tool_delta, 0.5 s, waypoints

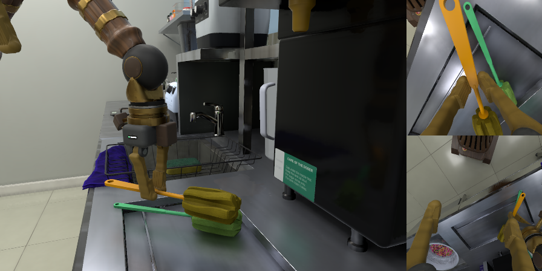R -266 -35 309, 0 100 0, 46 0 89, 100. L -92 206 458, 0 100 0, 43 0 90, 13. Camera 1072, 0 23 97, 100 2 0

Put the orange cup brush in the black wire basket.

R500500500500500500500 L581685471497494437488
